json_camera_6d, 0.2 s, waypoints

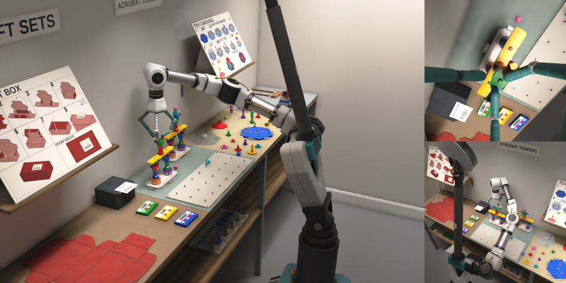R -228 4 2043, -1 92 40, 90 18 -40, 29, tips 0 -22 167, 18 10 165, -18 10 165. Camera 1002, 0 -91 -40
{"arm": {"position": [-0.228, 0.004, 2.043], "rotation": [0.444, -0.357, 0.822, 0.896, 0.182, -0.405], "gripper": 0.029, "thumb": [0.000, -0.022, 0.167], "index": [0.018, 0.010, 0.165], "middle": [-0.018, 0.010, 0.165]}}

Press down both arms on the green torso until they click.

{"arm": {"position": [-0.229, 0.018, 2.050], "rotation": [0.444, -0.360, 0.820, 0.896, 0.181, -0.406], "gripper": 0.033, "thumb": [0.000, -0.022, 0.167], "index": [0.019, 0.011, 0.168], "middle": [-0.020, 0.012, 0.168]}}
